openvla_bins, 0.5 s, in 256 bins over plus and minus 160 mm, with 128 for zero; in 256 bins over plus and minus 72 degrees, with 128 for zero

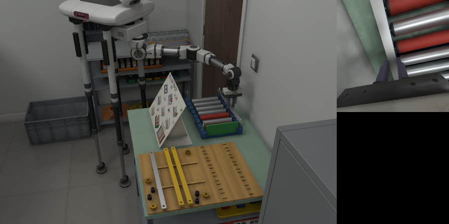R 388 -40 2036, 1 84 54, -98 11 -15, 21. Base. Camera 1169, -2 -84 -54

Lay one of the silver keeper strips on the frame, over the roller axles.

129 142 137 128 128 128 30 128 128 128
